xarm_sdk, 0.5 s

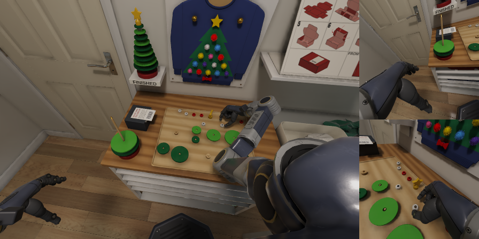R 475 -436 45, 0 39 -92, 100 0 0, 19, tips 15 23 124, 15 70 126, 6 44 74, -10 40 66, -22 39 60. L 332 271 167, 0 -26 -97, -100 0 0, 96, tips 15 12 123, 21 -106 124, 4 -106 125, -13 -107 122, -28 -104 102. Base. Head -22 50. Camera 104 -29 656, 60 -24 -77, -37 -93 0
right.set_servo_cartesian([474.8, -435.8, 45.1, -180.0, -22.9, 90.2])
right.set_gripper_position(169)
right.move_thumb(14.8, 22.9, 124.2)
right.move_index(15.1, 70.2, 125.6)
right.move_middle(6.4, 43.7, 74.3)
right.move_ring(-9.9, 40.0, 66.0)
right.move_little(-21.5, 39.1, 59.5)
left.set_servo_cartesian([331.9, 270.7, 167.1, 179.9, -14.9, -90.1])
left.set_gripper_position(850)
left.move_thumb(15.1, 12.0, 123.1)
left.move_index(21.1, -105.7, 124.2)
left.move_middle(4.0, -106.2, 125.3)
left.move_ring(-12.5, -106.9, 121.5)
left.move_little(-28.1, -104.4, 102.2)
base.move(0.0, 0.0, 0.0)
head.move(-22.0, 50.0)

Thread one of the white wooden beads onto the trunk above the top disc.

right.set_servo_cartesian([474.4, -433.7, 27.9, -180.0, -22.9, 90.2])
right.set_gripper_position(172)
right.move_thumb(14.9, 22.5, 124.3)
right.move_index(15.1, 70.2, 125.5)
right.move_middle(6.4, 43.7, 74.4)
right.move_ring(-9.9, 40.0, 66.1)
right.move_little(-21.3, 39.1, 59.6)
left.set_servo_cartesian([331.9, 270.7, 167.1, 179.9, -15.0, -90.1])
